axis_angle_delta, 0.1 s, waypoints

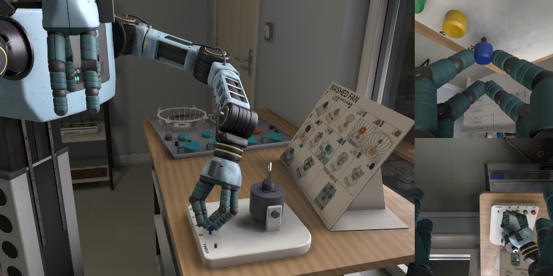R 343 -292 370, 0 0 -100, -57 82 0, 112, tips 19 -66 131, 19 66 131, -19 66 131, -19 -66 131. L 458 -87 64, -12 -49 -86, 98 -21 -1, 13, tips 18 14 131, 19 -15 131, -19 -4 130, -19 7 130. Base. Camera 673 -687 483, -32 88 -34, 94 34 1

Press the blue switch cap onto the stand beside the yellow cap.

right position: 0.0 0.0 0.0; rotation: -0.07 0.51 -0.86 0.5; index: 0.0 0.0 0.0
left position: 0.1 0.0 -0.8; rotation: 0.37 -0.93 -0.01 0.9; gripper: 0.1; thumb: 0.0 -1.0 -0.4; index: 0.0 1.7 -0.8; middle: 0.0 1.5 -0.8; ring: 0.0 -1.4 -0.8
base: 0.0 0.0 0.0
